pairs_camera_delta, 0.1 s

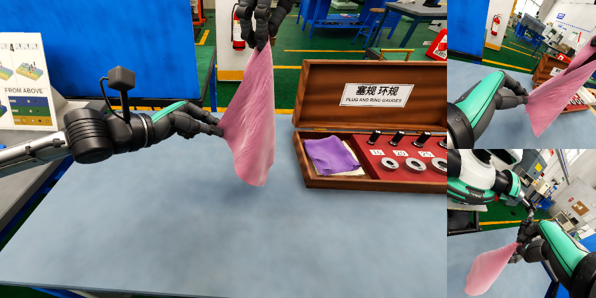R 55 -161 291, -19 81 56, -77 23 -59, 0, tips 14 44 123, 24 52 124, 6 54 124, -11 43 56, -22 42 51. L -13 -39 410, 89 32 31, -1 71 -71, 0, tips 15 -42 126, 24 -51 126, 9 -51 127, -10 -42 56, -22 -42 51. Base. Head 4 36. Camera 442, -1 -72 -70

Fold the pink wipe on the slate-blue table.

R: position x=+2 y=+1 z=-1 rotation rx=+0.0 ry=+3.8 rz=+3.7 thumb thumb_x=+3 thumb_y=+11 thumb_z=-4 index index_x=-2 index_y=-5 index_z=-2 middle middle_x=-1 middle_y=-6 middle_z=-3 ring ring_x=+0 ring_y=+0 ring_z=+0 little little_x=+1 little_y=+0 little_z=+0 | L: position x=-4 y=-1 z=-2 rotation rx=+1.0 ry=-1.4 rz=+1.8 thumb thumb_x=+1 thumb_y=-23 thumb_z=-9 index index_x=-3 index_y=+9 index_z=-3 middle middle_x=-3 middle_y=+12 middle_z=-6 ring ring_x=+0 ring_y=-1 ring_z=+0 little little_x=+1 little_y=+1 little_z=+0 | base forward=+0 left=+0 turn_left=+0.0
